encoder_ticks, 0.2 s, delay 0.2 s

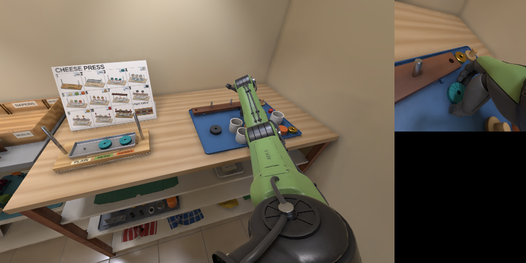R joints 52 50 46 -83 51, 505 -701 882, 0 -1 -100, 5 -100 1, 54, tips 15 12 125, 24 81 125, 7 82 125, -10 40 66. Torso joints 588. Base. Head -38 41. Camera 116 -52 1352, 59 -46 -66, -61 -79 0
2640,2614,2569,1101,2624,54,15,12,125,24,81,125,7,82,125,-10,40,66,588,0,0,2048,1617,2518

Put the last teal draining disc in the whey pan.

2639,2615,2570,1101,2624,40,15,19,125,24,72,126,6,73,125,-10,40,65,588,0,0,2048,1619,2518
